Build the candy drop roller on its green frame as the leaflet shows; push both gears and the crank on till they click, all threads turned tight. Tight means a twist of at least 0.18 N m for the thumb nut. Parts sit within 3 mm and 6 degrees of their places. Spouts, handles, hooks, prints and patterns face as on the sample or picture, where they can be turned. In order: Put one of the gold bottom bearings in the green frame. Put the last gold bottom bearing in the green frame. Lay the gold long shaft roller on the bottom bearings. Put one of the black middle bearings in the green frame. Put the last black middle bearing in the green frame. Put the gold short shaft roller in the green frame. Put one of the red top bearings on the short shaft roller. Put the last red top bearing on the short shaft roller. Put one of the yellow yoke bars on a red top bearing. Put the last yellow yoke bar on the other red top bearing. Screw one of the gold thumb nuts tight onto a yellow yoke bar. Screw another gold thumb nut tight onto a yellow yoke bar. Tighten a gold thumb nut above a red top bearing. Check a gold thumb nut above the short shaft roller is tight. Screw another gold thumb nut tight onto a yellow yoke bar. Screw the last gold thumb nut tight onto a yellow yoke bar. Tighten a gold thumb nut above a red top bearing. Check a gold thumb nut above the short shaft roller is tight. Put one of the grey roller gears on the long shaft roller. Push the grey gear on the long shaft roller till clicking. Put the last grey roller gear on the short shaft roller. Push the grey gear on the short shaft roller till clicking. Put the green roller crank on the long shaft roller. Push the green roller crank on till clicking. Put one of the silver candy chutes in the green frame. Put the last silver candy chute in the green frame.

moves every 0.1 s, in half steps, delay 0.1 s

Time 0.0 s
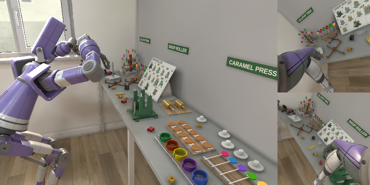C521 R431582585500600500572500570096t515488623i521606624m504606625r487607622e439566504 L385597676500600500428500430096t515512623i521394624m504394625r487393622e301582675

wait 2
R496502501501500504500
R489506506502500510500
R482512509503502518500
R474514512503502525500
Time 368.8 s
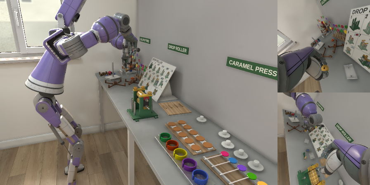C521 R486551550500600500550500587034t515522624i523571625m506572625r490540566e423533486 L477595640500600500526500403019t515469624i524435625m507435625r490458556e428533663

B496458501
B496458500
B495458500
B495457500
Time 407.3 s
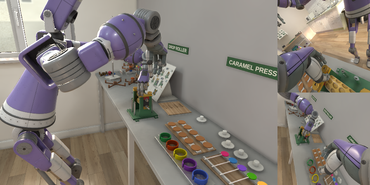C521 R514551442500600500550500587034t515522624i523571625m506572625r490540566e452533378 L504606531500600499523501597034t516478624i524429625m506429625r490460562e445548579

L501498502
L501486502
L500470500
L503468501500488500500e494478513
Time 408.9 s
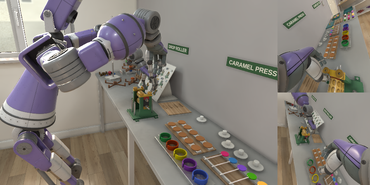C521 R514551442500600500550500587034t515522624i523571625m506572625r490540566e452533378 L515601535500600501412499547034t515478625i523429625m506429625r490460566e438523586

L505528502e508526499
L503526501e503524503
L500514500
hold
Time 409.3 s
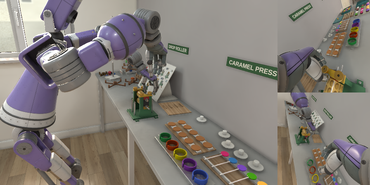C521 R514552442500600500550500587034t515522624i523571625m506572625r490540566e452533378 L516606536500600500406500535034t515478625i523429625m506429625r490460566e439526586

hold
hold
L501500502499502503500t500494500i500504500m500505500
L503500501499504503500t500489500i500510500m500511500
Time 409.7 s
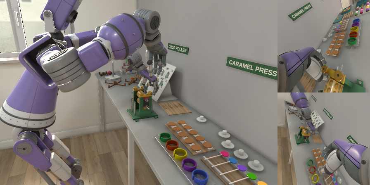C521 R514551442500600500550500587034t515522624i523571625m506572625r490540566e452533378 L516606536500600500406500535033t515478625i523429625m506429625r490460566e439526586

L503500501500506500500t500495499i500501500m500502499
L500500500500508500500t501485495i499506498m500506497r500500498
L500500500500508500500t502474490i499510496m500510495r500500497
L502500499500506500500t503468487i498515495m499515494
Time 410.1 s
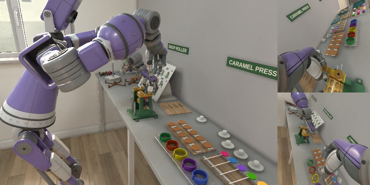C521 R514551442500600500550500587034t515522624i523571625m506572625r490540566e452533378 L516607536499600500408499540020t516470624i523435624m506435624r490460564e439527586

L502498499499504498500r500500497
L502498499500504500500r500500497
L502498499500510500500
L502500499500518500500r500499497
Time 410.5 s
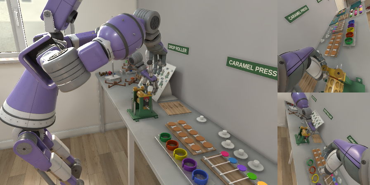C521 R514551442500600500550500587034t515522624i523571625m506572625r490540566e452533378 L516607536499600500410499543018t516469624i523436624m505437624r490460561e439528586

L502500499500526500500
L502500499500534500500
L502500499498536501500t501470487r500499498
L502500499497538499500
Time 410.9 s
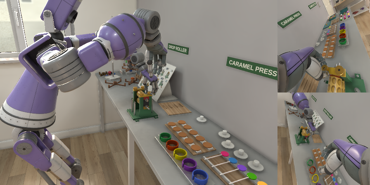C521 R514551442500600500550500587034t515522624i523571625m506572625r490540566e452533378 L516607536499600501420499560017t517469624i523436624m505437624r490459558e439532588

L502500499499538498500
L502498499500538500500
L502500499500538500500e510526488
L502500499500540500500
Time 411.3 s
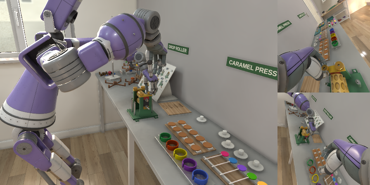C521 R514551442500600500550500587034t515522624i523571625m506572625r490540566e452533378 L516607536499600500438499579017t518469624i523436624m505437624r490458557e439540588

L501498497500538500500t498470487r500499499
L501498497498538501500
L501498497498538501500
L499498498500538500500
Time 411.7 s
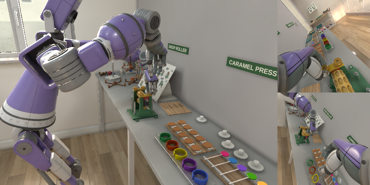C521 R514551442500600500550500587034t515522624i523571625m506572625r490540566e452533378 L516607536499600500461500592017t518469624i523435625m505437624r490457556e442545584

L499500498500538500500
L499500498500538500500
L499498498500530500500t496470487i499515495m501512495
L499498498500520500500
